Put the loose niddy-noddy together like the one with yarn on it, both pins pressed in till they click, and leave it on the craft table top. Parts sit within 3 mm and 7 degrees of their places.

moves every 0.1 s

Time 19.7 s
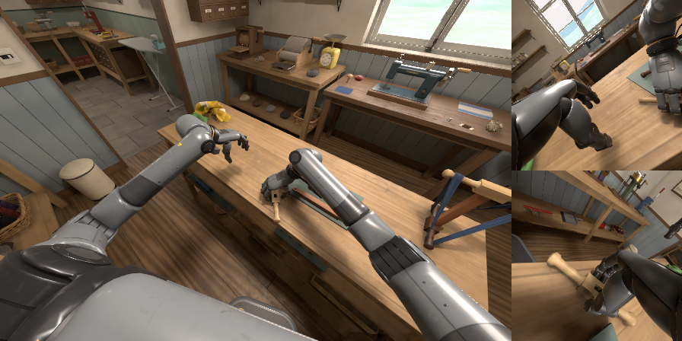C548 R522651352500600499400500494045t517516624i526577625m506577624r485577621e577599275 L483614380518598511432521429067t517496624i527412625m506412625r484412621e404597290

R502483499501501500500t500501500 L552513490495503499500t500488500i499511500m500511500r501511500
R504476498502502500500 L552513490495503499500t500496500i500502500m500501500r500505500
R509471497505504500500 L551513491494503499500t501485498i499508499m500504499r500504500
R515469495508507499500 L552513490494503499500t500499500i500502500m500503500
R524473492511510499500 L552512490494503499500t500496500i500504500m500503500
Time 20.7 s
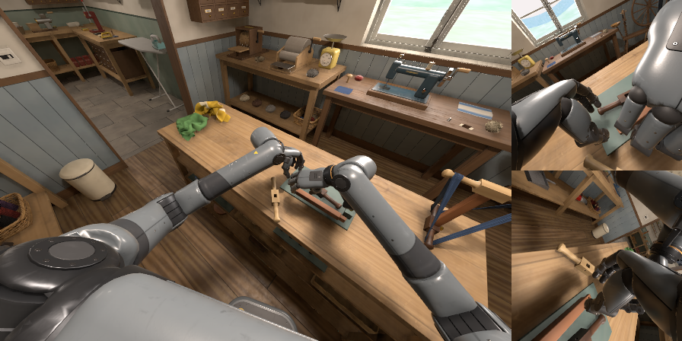C548 R548631345507594534403498526044t517517624i526577625m506577624r485577621e598605247 L542630368521597485424506435044t517484623i526423625m506423624r485423621e441603307

R542498487514512499500e511509450 L552514491495502499500
R541498487514512498500e506508452 L550514491495502499500
R542498487515512498500e503506451 L547513492495502499500
R542498488515512499500e500504452 L541512493495502499500e534488505
R542498489514512499500e496503455 L529509495497502499500e521487507
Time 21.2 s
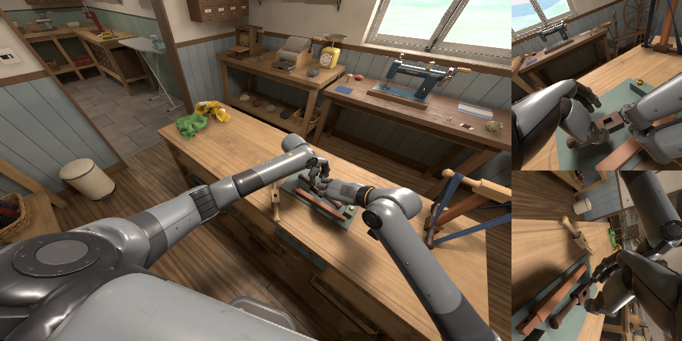C548 R572629338519581556411490545044t517517624i526577625m506577624r485577621e601609220 L567637363520594474421500438044t517484623i526423625m506423624r485423621e463599310

R541499489514512499500e492503457 L517506497498501499500e512491505
R541499488515512499500e488503459 L507503499
R540498488514512498500
R537498489513512498500
R533499491512510499500 L500500500
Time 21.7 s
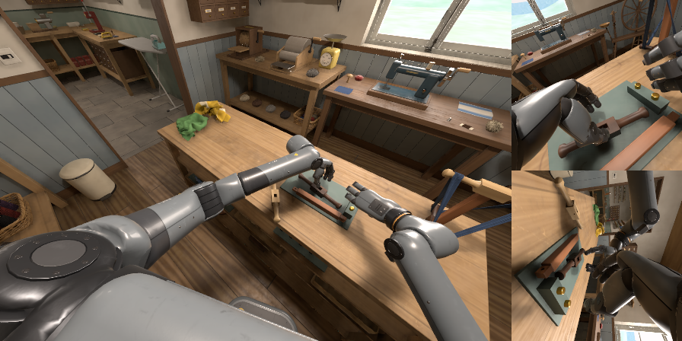C548 R594627333535564569423478560044t517517624i526577625m506577624r485577621e596610200 L571638363521594473421500439044t517484623i526423625m506423624r485423621e466596312

R525500494509507499500
R516500496505505499500
R507500498502503500500
R502500499501501500500
hold
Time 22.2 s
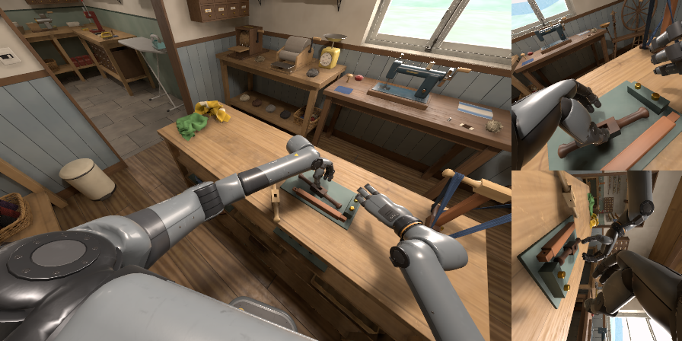C548 R600626331539559571426474562044t517517624i526577625m506577624r485577621e593610195 L571638363521594473421500439044t517484623i526423625m506423624r485423621e466596311

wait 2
Rt500497501i501504501m500496499r500499500
Rt499488501i501513501m500481488r501486494
Rt500478500i502521500m500472472r502468476
Rt500475498i502521499m500473459r502465457
Rt501481497i502516498m500486464r501479455
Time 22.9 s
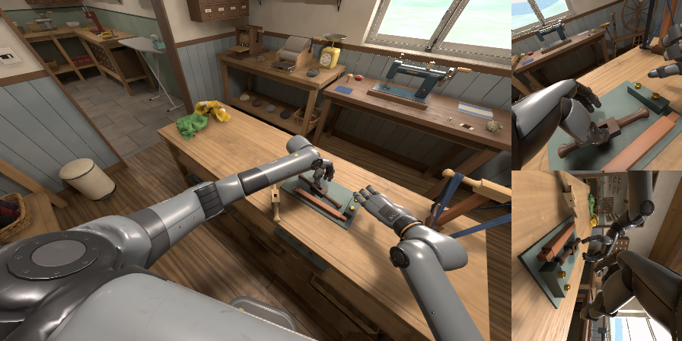C548 R600626331539559571426474562055t516501625i528593626m506553605r487553607e593610195 L571638363521594473421500439044t517484623i526423625m506423624r485423621e466596311

Rm500495482r500493470
Rm500498493r500499489
Rm500499496r500500495
hold
hold
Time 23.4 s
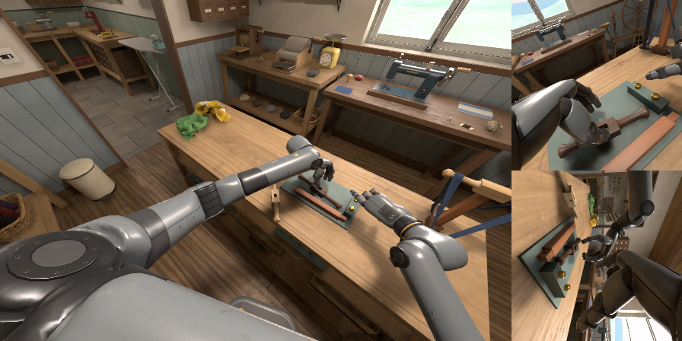C548 R600626331539559571426474562070t517487622i529604624m506543576r487540568e593610195 L571638363521594473421500439044t517484623i526423625m506423624r485423621e466596311

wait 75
L500501500
L499503499
L499507498
L499512497500499500500e496501500
L498515496e493499502
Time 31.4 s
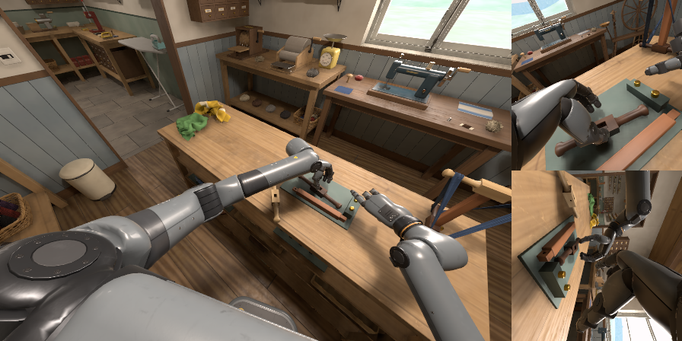C548 R600626331539559571426474562070t517487622i529604624m506543575r487540566e593610195 L570641362521594473421500438044t517484623i526423625m506423624r485423621e466597311

L498516497500499500500e495501500
L499516497500499500500t500497500i500503500m500502500r500503500e499503497
L500512498t500495500i500505500m500504500r500505500
R500500500 L500507499m500504500r500505500
L500504499t500496500i500504500m500504500r500505500
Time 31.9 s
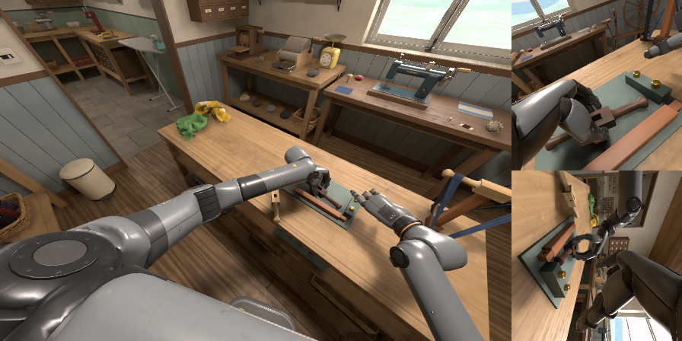C548 R600627331539559571426474562070t517487622i529604624m506543575r487540566e593610195 L570648361521594473422500437037t517480623i526427625m506426624r485427621e465598311

Lt500496500i500504500m500504500r500505500
L500500500i500504500m500504500r500505500
Lt500496500i500504500m500504500r500505500
Lt500501500i500504500m500504500r500501500
Li500499500m500504500
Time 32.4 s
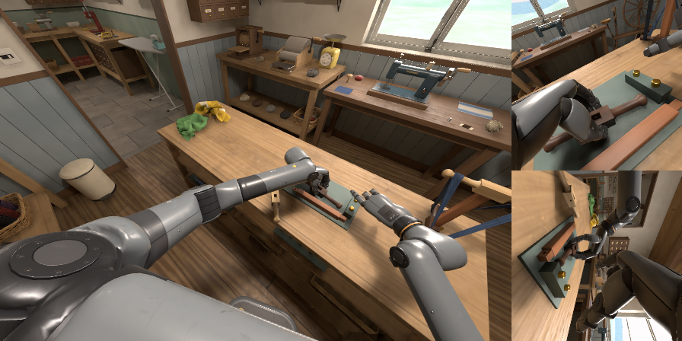C548 R600627331539559571426474562070t517487622i529604624m506543575r487540566e593610195 L570649361521594473422500437030t517478624i525431625m506431624r486433621e465598310

Lt500498500i500501500m500499500r500501500
Rt500509502i500497501 Lt501483496i499507498m500502499r500503499
R499501500t499515502i499492501 Lt502470491i499515496m500506498r500504499
R498502501t500517501i499489500 L500499500t503463486i498520493m500510496r500506498
R498503501t500512500i499490500 L500496500t503466487
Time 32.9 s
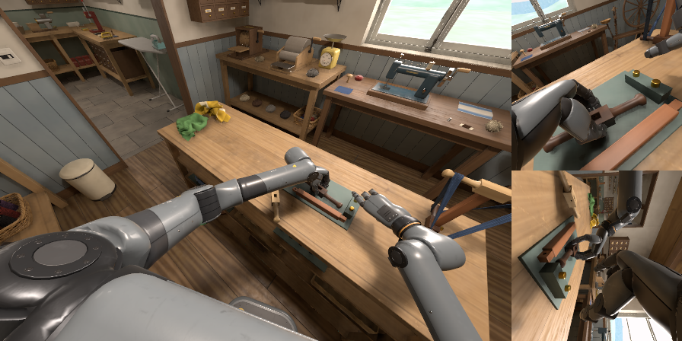C548 R600627331539559571426474562049t517503624i528593627m506543575r487540566e592610195 L570649361521594473422500437026t517475623i525432625m506432624r486433621e465598310

R497504501t500510500 L499490500t504466487i498521493m500511496
R496505501t500512500i500494499 L499483500
R496505501t500516500i499490500 L498478501500499500500
R496506501i499490500 L495478502500496500500m500510497
R496506501t500509500i499489500 L492482503500492500500
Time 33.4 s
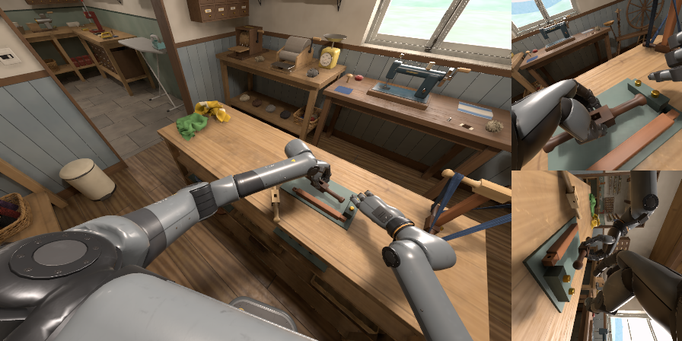C548 R598630332539559571426474562025t517521624i527581625m506543575r487540566e590612196 L568639362523594474425500434026t517475623i525433624m506433624r486434621e462597312

R496506501t500506500i499489500 L487488504500488500500
R495505501t500499500i499488500 L482494505500484500500
R495505501t500501500i500494500 L480498505500482500500
R496506501t500501499i500496499 L480499506500482500500
R496506501t501512498i499489497m500500498r500500498 L480500506499482500500
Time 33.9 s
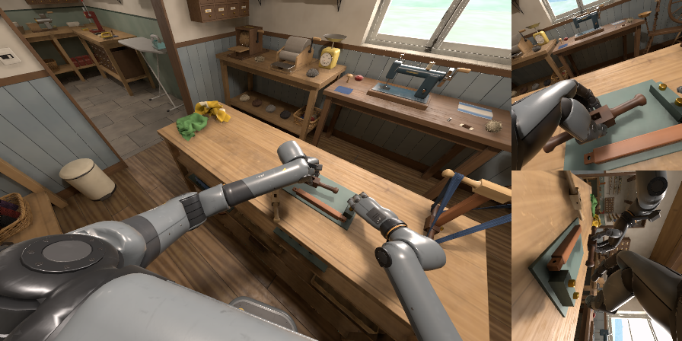C548 R596634333539559571426474562015t517524623i525568625m506543575r487540566e588613196 L559636365530594482449500414026t517475623i525433625m506433624r486433621e455603308

R496506501t500501500i500497500m500501500r500500501 L480500506499482500500
R496506501t500506499i499492498m500500499r500500499 L480499506500481500500
R496506501t499496501i500505501m500500501r500500501 L480499506500481501500
R496505501m500500501 L480500505500481501500
R497504501 L480500505500482500500
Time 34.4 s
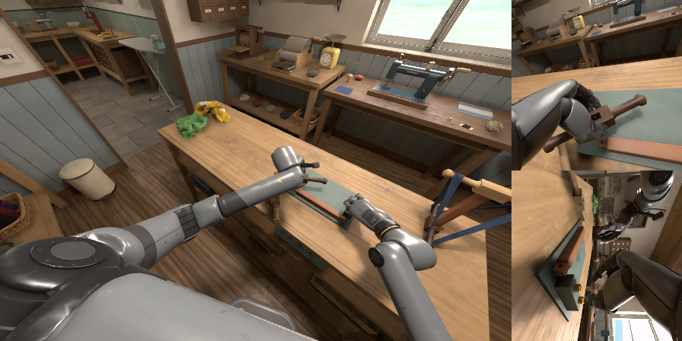C548 R593637333539559571426474562012t517526623i525566624m506544574r487540566e586615197 L548636368534594493482499402026t517475623i525433625m506433624r486434621e451608302

R498503500 L480500506500482500500
R498502500t500499500 L480500506500481500500e498504494
Re496502500 L481500506500481501500e499504495
R500501500 L480500506499482501500
L481499506499482500500
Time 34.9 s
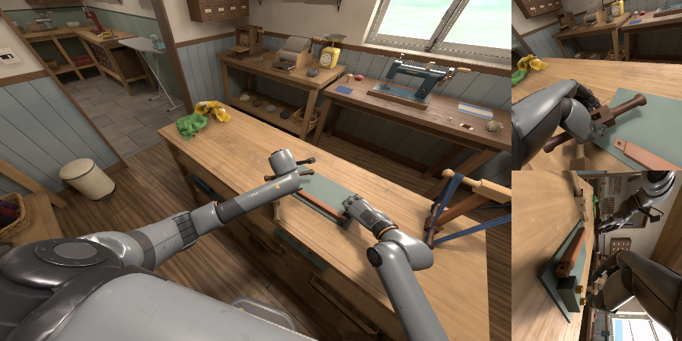C548 R593638333539559571426474562014t517525623i525567625m506544575r487540566e585615197 L537636372534594504518498402026t517475623i525433625m506433624r486433621e450611298

L481499506500481500500
L481500505500481501500
L480500505500481501500
L480499506500482501500
L481499506500482500500
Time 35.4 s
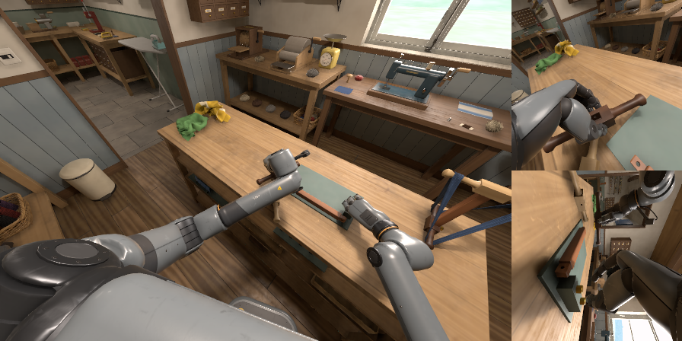C548 R593638333539559571426474562014t517525623i525567625m506544575r487540566e585615197 L526636376531594516551498414026t517475623i525433625m506433624r486434621e452613295

L481500506500481500500e505499501
L481500506499481501500
L481499506499482501500e505497504
L481499506500482500500e501494508
L480500507500481501500e501494508
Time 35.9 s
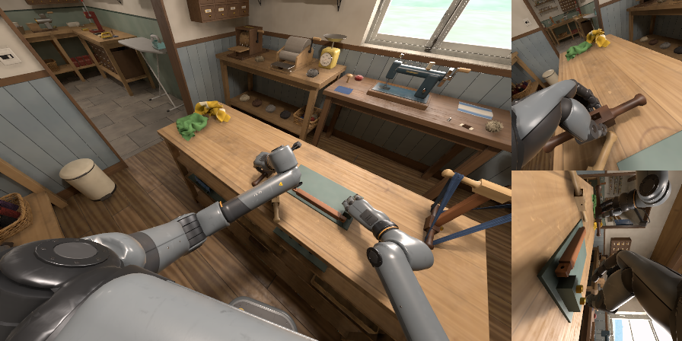C548 R593638333539559571426474562014t517525623i525567625m506544575r487540566e585615197 L515636380523594525578497437026t517475623i525433625m506433624r486434621e454612296

L481500506500481501500e506496505
L483501506500482500500
L483504506500482500500
L484508505499481500500
L487512504499481501500
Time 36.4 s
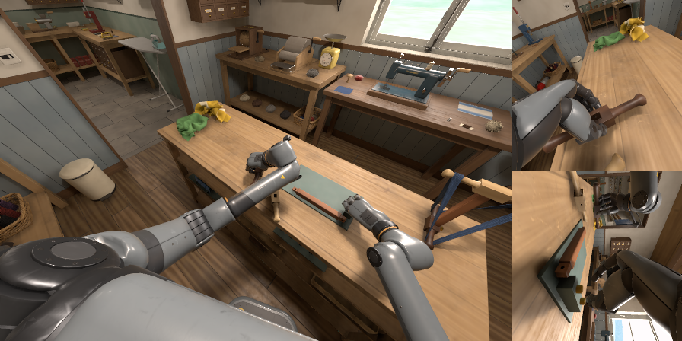C548 R593638333539559571426474562014t517525623i525567625m506544575r487540566e585615197 L505639383513594530595497469026t517475623i525433625m506433624r486434621e459610298

L488514504500481501500
L488515504500482500500
L489514504500484500500
L490512503500485501500
L493508502500489500500
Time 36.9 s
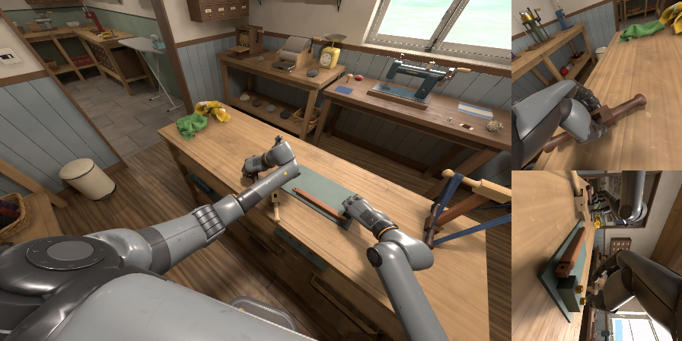C548 R593638333539559571426474562014t517525623i525567625m506544575r487540566e585615197 L499646385503595533600498499026t517475623i525433625m506433624r486434621e467608300

L495505502500493500500
L498503501
hold
Lt505465487m500511496r500505499
hold
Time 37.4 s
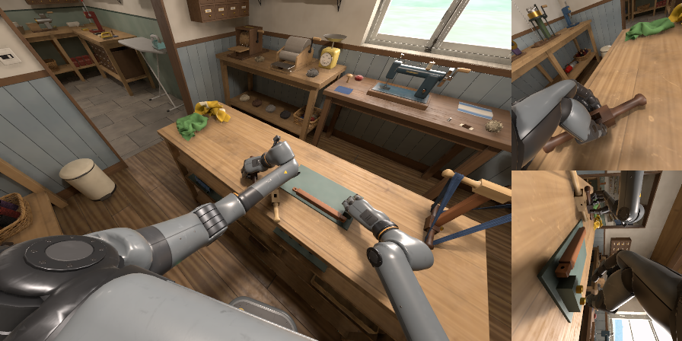C548 R593638333539559571426474562014t517525623i525567625m506544575r487540566e585615197 L498648386501595533600498504026t517475623i525433625m506433624r486434621e468607300

hold
hold
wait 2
R501501501 L500502500500501500500
R502504501 L500505500500502501500
R502507502 L500508500501503502500
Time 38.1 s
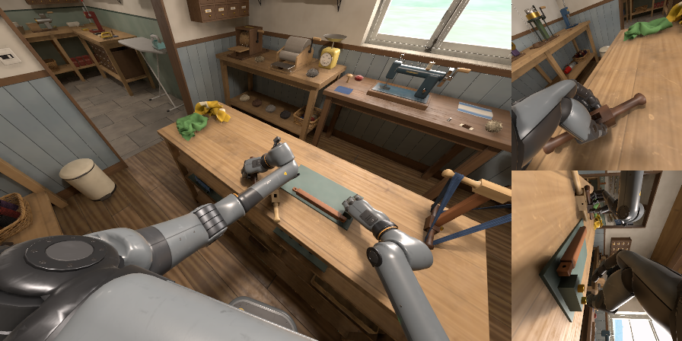C548 R594639334539559571426474562014t517525623i525567625m506544575r487540566e585615197 L498649386501594533600499501026t518475623i525433625m506433624r486434621e468607300

R502509502 L501509500501503502500t503473491i499516495m500508497r500504499
R501509501 L501507500501502501500t501491498i500505499m500503499r500501500
R500509500t500503500i500498500 L501505500t500501500i500499500m500499500r500499500
R500507499t500505500i499496500 L500503500500501500500t500501500i500499500r500498500
R500505500 L500503500t500501500i500498500m500498500r500498500
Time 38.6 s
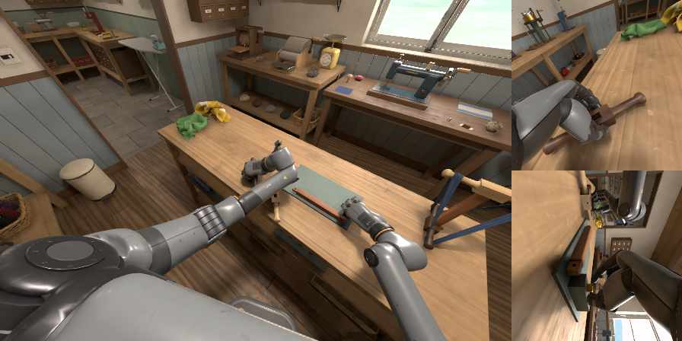C548 R594643334539559571426474562010t517528623i525565625m506544575r487540566e586615198 L498652386501594534600500498030t518478624i526431625m506432624r486433621e468607300

R500503500t500504500i500496500 Lt500502500i500498500m500498500r500497500
Rt500504500i500496500 Lt500505500i501495500m500494500r499493500
R500500500t500504500i499496500 Lt499508500i501492500m500492500r499489500
Rt500504500i499496500 Lt499505500i501494500
Rt501500500i500499500 L499497500i500497500r499490500
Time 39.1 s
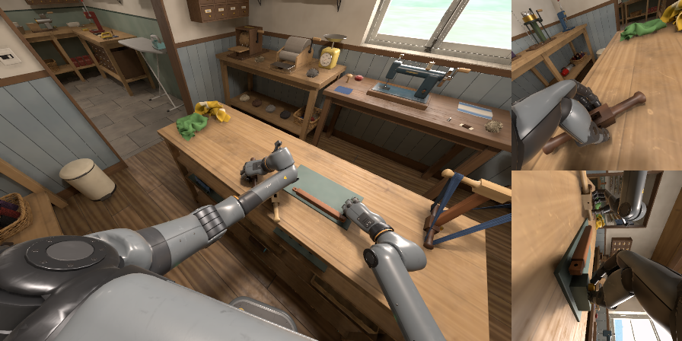C548 R594644334539559571426474562003t516533624i525561625m506544575r487540566e586615198 L498652386500594534600500498045t517484624i526423625m506423624r485423621e468607299

Rt501503499i500496499m500500499 L499493500r499493500
Rt501507497i499493497m500500497r500500497 L501485500500501500500t500499500r500499500e495499503
Rt501508498 L502479499500503500500t500495500i500503500m500503500r500503500
Rt501508498i500493498m500500497r500500497 L504476497499507501500m500501500r501508500
Rt501508498m500500497r500500497 L506477495499511502500t501484497i499508498m500504499
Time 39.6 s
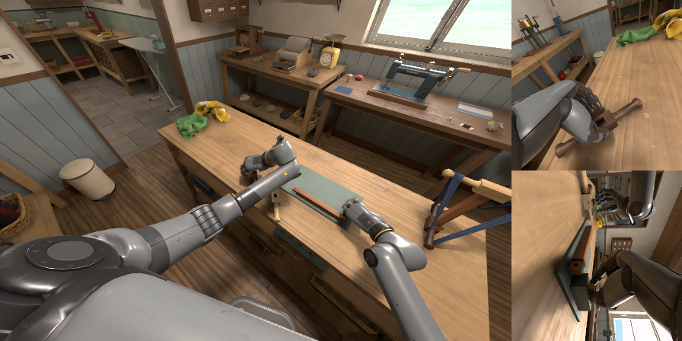C548 R594644334539559571426474562002t516533623i525559624m506544571r487540563e586615198 L500642385502594533600501491039t517480624i526425625m506425624r485424621e465608300

Rm500500497r500500497 L508479494499515503500t500499500i500501500m500500501r500503500
Rm500500497r500500497 L510482494499517503500t500490498i500506499m500504499r500502500
R500499500 L514487492498518503500t499506501i500498501m500501500
R500497500m500500497r500501497 L515492491498518503500m500501500
R500493500 L517496490499518503500
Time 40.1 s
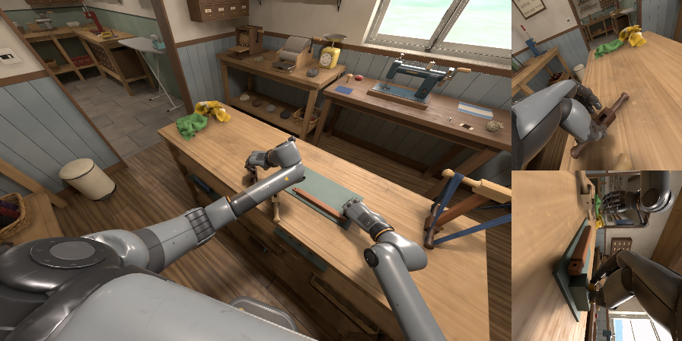C548 R594643334539559571426474562002t516533623i525559625m506544568r487540560e586615198 L506635381506595529592506462032t517476623i526428625m506427624r485427621e460610299

R500489500 L518498489499518503500e490502499
R500485500m500500497r500501498 L519500488498518503500
R500483500499501502500 L519500488498519503500
R500485500498502505500 L519500489498519503500
R499488501497503508500 L519500489498518503500
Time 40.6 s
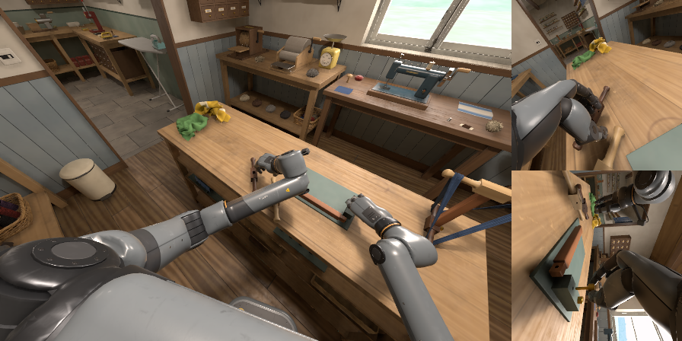C548 R594635334538562569429472564002t516533623i525559625m506544564r487542557e586615198 L517635374510597523571510430036t517479623i526427625m506427625r485427621e456611298

R500493501496505512500e491506507 L519500489499518503500
R500495501495506515500e489508508 L519500489499518503500
R500496502494506516500e491507510 L519500488498519503500
R500497502493506517500 L519499488498519502500
R500498501493507517500 L519499489498518502500
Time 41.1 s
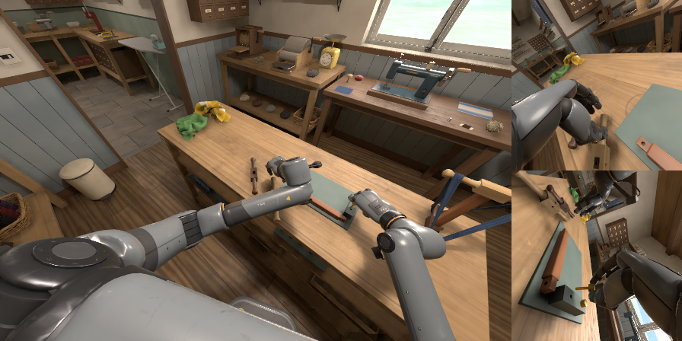C548 R594634334524578558447461575002t516534623i525559625m506544564r487542557e581619203 L528635367511598517541511410036t517479623i526427625m506427625r485427621e453611299

R501498501494507516500 L519500489498518503500
R501498501494506516500 L519500489499518503500e496496506
R500498501494506517500 L519500489499518503500
R501498501494506517500 L519500489498519503500
R501498501494506516500 L519499488498519503500
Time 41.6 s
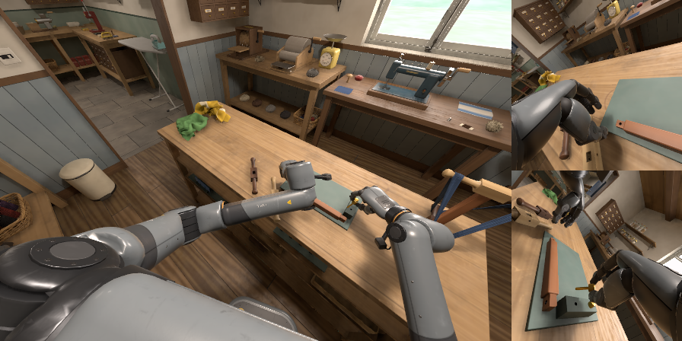C548 R593633335503588547470457585002t516534623i525559625m506544564r487542557e579621208 L538635361509599510507510401036t517479623i526427625m506427625r485427621e452609301

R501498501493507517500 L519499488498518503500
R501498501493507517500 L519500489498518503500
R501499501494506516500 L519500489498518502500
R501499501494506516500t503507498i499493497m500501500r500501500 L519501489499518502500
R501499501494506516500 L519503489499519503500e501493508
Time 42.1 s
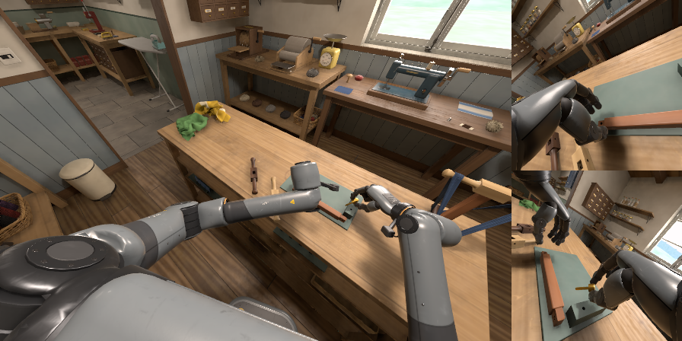C548 R593633335480591537494462592002t516533623i525559625m506545564r486542556e577622214 L549635354506600505472507404036t517479623i526427625m506427625r485427621e453607304

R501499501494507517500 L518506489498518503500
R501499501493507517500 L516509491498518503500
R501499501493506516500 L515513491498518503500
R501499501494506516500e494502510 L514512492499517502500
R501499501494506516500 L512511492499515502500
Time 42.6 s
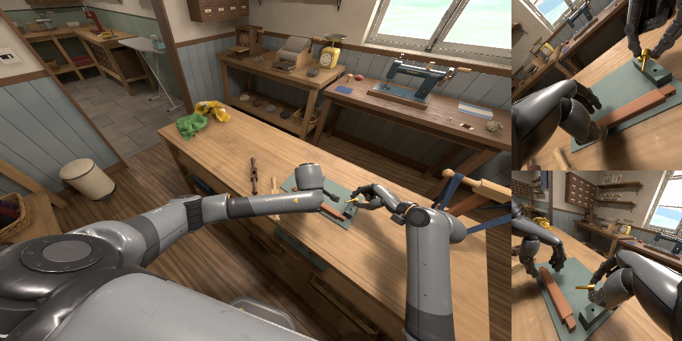C548 R592632335455584530516474595002t517533623i525559624m506545564r486543557e575623219 L557641349501600501442502419036t517479623i526427625m506427625r485427621e455604307

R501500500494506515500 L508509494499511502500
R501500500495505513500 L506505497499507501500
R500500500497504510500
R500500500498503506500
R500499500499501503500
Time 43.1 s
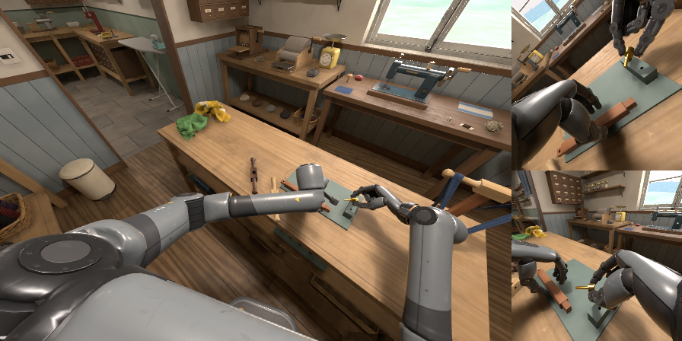C548 R592632335442576529527485595002t517533623i525559624m506545564r486543557e574623222 L559643348500600500435500424036t517479623i526427625m506427625r485427621e456603308

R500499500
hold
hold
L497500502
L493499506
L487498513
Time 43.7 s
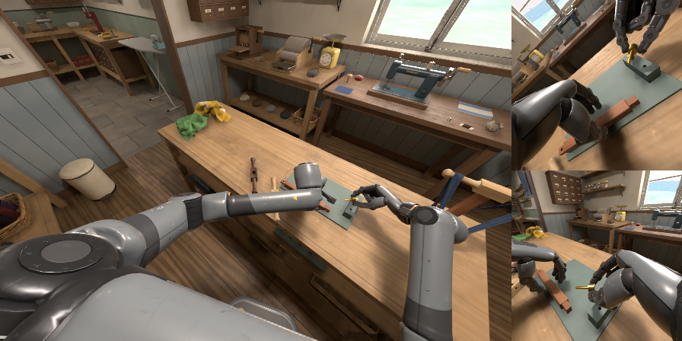C548 R592632335442576528527485595002t517533623i525559624m506545564r486543557e574623222 L557643350500600500435500424036t517479623i526427625m506427625r485427621e455603308

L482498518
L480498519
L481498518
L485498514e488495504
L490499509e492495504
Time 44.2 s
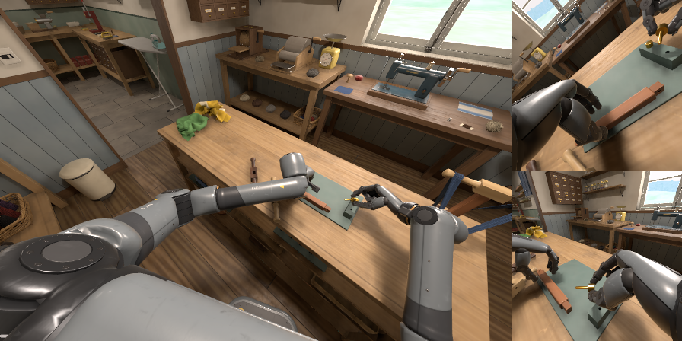C548 R592632335442576528527485595002t517533623i525559624m506545564r486543557e574623222 L548642359500600500435500424036t517479623i526427625m506427625r485427621e448601310

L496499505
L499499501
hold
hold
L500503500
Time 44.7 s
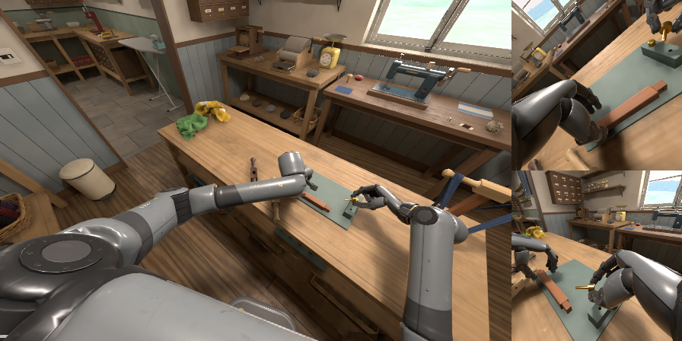C548 R592632335442576528527485595002t517533623i525559624m506545564r486543557e574623222 L547641360500600500435500424036t517479623i526427625m506427625r485427621e446600310

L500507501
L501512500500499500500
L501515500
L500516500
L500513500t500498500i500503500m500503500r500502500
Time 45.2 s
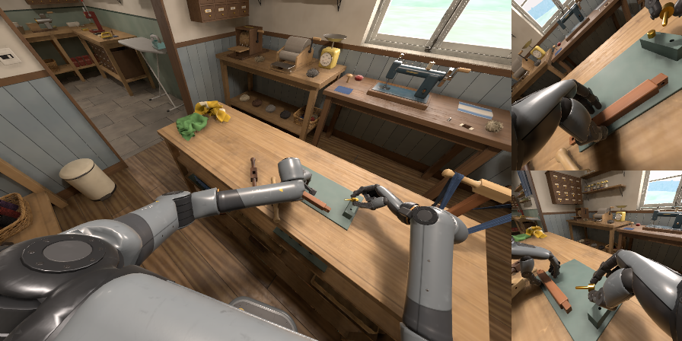C548 R592632335442576528527485595002t517533623i525559624m506545564r486543557e574623222 L548649360500600500436500423036t517479623i526427625m506427625r485427621e447602309

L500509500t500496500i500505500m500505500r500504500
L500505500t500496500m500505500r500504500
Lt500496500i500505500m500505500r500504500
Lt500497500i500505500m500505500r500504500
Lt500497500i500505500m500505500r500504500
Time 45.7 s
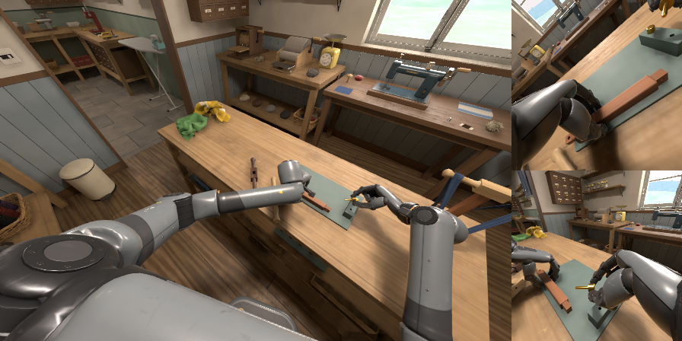C548 R592632335442576528527485595002t517533623i525559624m506545564r486543557e574623222 L548651360500600500436500423023t517474623i525435625m506434625r486433621e448603308

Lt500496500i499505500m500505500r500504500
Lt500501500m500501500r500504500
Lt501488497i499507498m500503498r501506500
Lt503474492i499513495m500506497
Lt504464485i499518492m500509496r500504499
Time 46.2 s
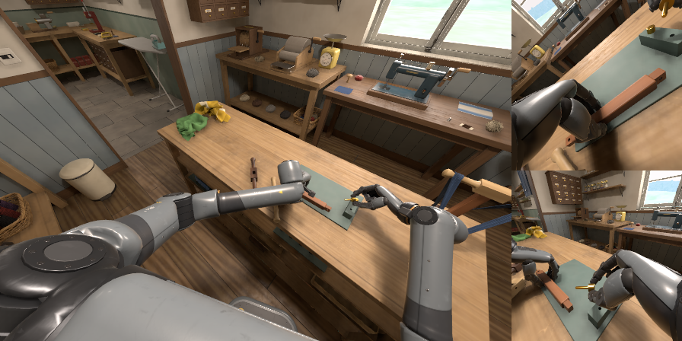C548 R592632335442576528527485595002t517533623i525559624m506545564r486543557e574623222 L548651360500600500436500423019t517472623i525437625m506437624r486438621e448603308

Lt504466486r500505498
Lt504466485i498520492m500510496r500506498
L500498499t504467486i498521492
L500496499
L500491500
